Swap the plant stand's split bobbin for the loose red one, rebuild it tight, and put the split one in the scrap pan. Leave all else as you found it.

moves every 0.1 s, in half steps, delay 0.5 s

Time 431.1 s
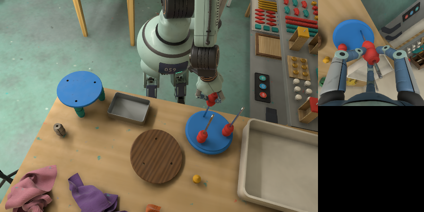C559 R560689382539591510589460521029t500480646i520510646m477511647e529566429

R502568500i493497497
R502560500
R504546501t499504499m512494495
R504534501i493498498
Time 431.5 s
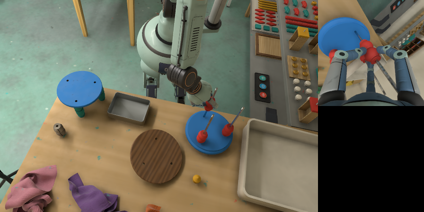C559 R559699381559580514578440518031t500480645i521512646m477512647e525575414

R502528500
R502526502
R504516501
R504508501t499502500i492497497
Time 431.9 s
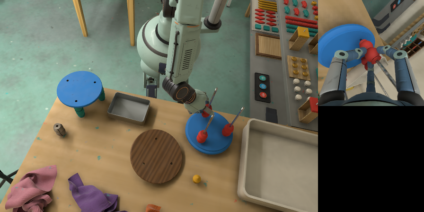C559 R559713381560579514577439518031t500480645i520512646m477512647e524584404

hold
hold
Rt500501500i494498498m509494496
Ri498499499m503498499
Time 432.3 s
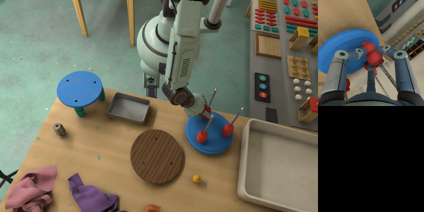C559 R559719381560579514577438518031t500481645i521513647m477514647e524587401

Rt500499500i501501500m499501500
Rt500497500i503502500m497501500
Rt500495500i504503500m496502500
Rt500486501i509505500m491504499
Rt500484501i508503500m494503499
Rt500489501i505502500m497501499
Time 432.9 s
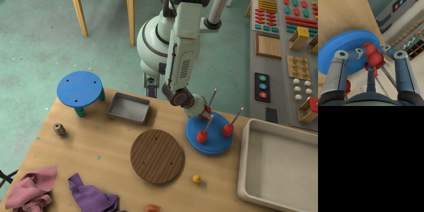C559 R559719381560579514577439518032t500480645i521513647m476515648e524588401

Rt500497500
Rt500501500
hold
hold
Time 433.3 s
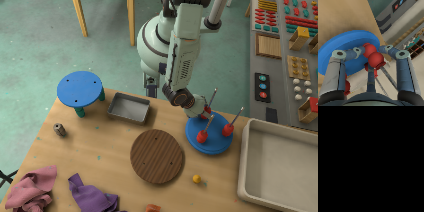C559 R559719381560579514577438518049t500470646i527517647m470517647e524588400

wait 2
R486482498
R473464494
R463454491
R461450491
R459446490502502500500
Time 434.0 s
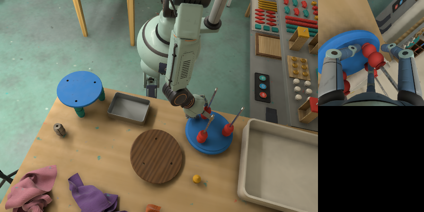C559 R559719381560579514577438518055t500464646i530518647m469518646e524588400

R455446492504506501500
R441450502516524498500
R427456514529544496500
R420468525533554492500
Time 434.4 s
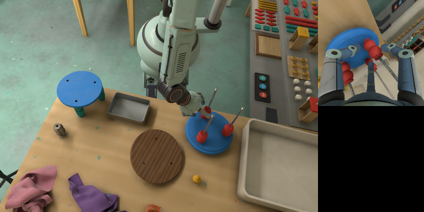C559 R552710380560579514577439518055t500464646i530518647m469518646e520582407

R421478530536554491500
R425484532538556491500
R429490533538556491500
R435494533536554489500
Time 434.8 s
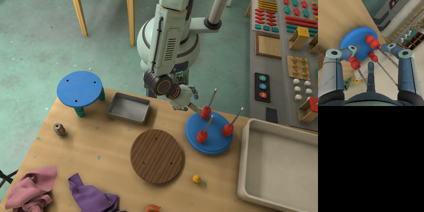C559 R539699380563577511577437496055t500464646i530518647m469518646e514576414

R435496533536556487500
R437496532536556485500
R439498534537554483500
R439500534537554481500
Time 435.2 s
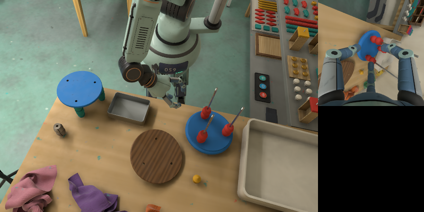C559 R523695387571570502561439449055t500464646i530518647m469518646e503575419

R439500532537554479500
R441500532536554477500
R445502533534552476500
R443504533534552474500
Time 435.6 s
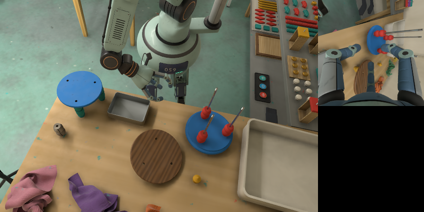C559 R509694394577563488525453415055t500464646i530518647m469518646e491576424

R445504531532550472500
R443504533530552470500
R443504535531552468500
R445504535529552466500
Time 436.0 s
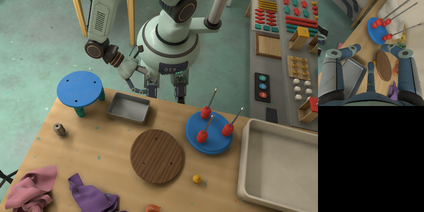C559 R496693401579554471480478404055t500464646i530518647m469518646e478580430

R445506533527550463500
R445508533523550463500
R445508533522548461500
R442508536522550459500
